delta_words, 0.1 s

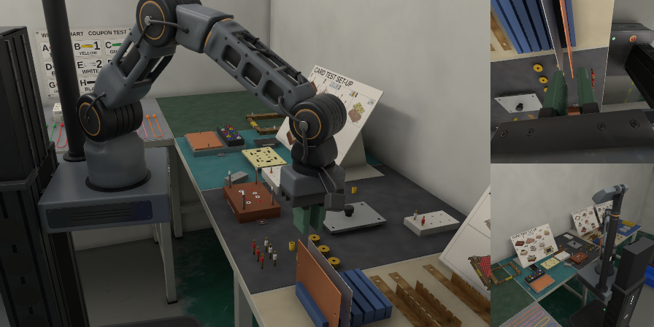R 108 391 640, -3 100 1, -93 -2 -36, 16. Base. Camera 557, 0 40 92, 100 1 0

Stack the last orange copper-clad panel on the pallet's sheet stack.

R right 4 down 18 near 11 cw 4 tipright 2 B500500500
